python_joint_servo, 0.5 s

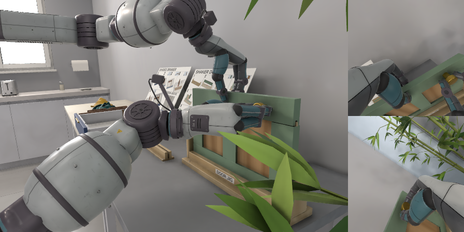R joints 21 16 -7 113 -51 -55 147, 743 -369 242, 100 1 1, 1 -100 0, 11, tips 22 36 153, 23 80 155, 9 56 78. L joints 101 4 -90 78 50 -79 79, 782 -237 257, 3 -3 -100, -100 0 -3, 14, tips 22 -39 153, 30 -73 155, 5 -75 154. Torso joints 539. Base. Camera 347 -731 342, 45 87 -21, 88 -47 -4
right.servo_j([0.361, 0.279, -0.115, 1.972, -0.886, -0.963, 2.560])
right.gripper.move(0.011)
right.move_thumb(0.022, 0.036, 0.153)
right.move_index(0.023, 0.080, 0.155)
right.move_middle(0.009, 0.056, 0.078)
left.servo_j([1.763, 0.066, -1.567, 1.367, 0.875, -1.374, 1.386])
left.gripper.move(0.014)
left.move_thumb(0.022, -0.039, 0.153)
left.move_index(0.030, -0.073, 0.155)
left.move_middle(0.005, -0.075, 0.154)
torso.move(0.539)
base.move(0.000, 0.000, 0.000)

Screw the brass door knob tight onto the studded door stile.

right.servo_j([0.407, 0.180, -0.027, 2.038, -0.574, -1.114, 2.569])
right.gripper.move(0.000)
right.move_thumb(0.026, 0.062, 0.145)
right.move_index(0.028, 0.055, 0.147)
right.move_middle(0.009, 0.056, 0.079)
left.servo_j([1.764, 0.066, -1.566, 1.368, 0.875, -1.373, 1.386])
left.gripper.move(0.000)
left.move_thumb(0.024, -0.061, 0.146)
left.move_index(0.029, -0.058, 0.149)
left.move_middle(0.005, -0.068, 0.151)
